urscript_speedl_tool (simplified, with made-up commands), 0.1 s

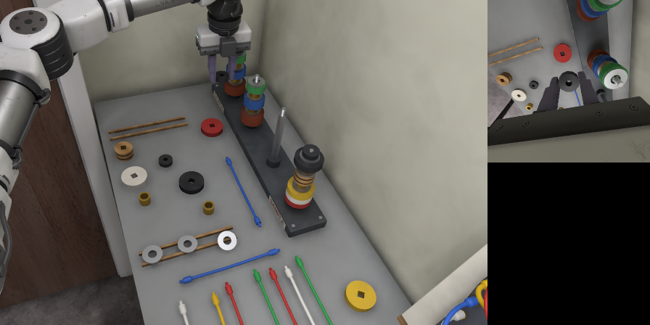R -6 575 791, 0 100 1, 95 0 31, 33. Base. Camera 1555, 6 74 67, 100 -8 0

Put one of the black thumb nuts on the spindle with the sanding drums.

speedl(in_tool([-0.084, 0.073, -0.085, 0.00, 0.03, -0.72]), a=5)
rq_move(203)
set_base([0.000, 0.000, 0.00])
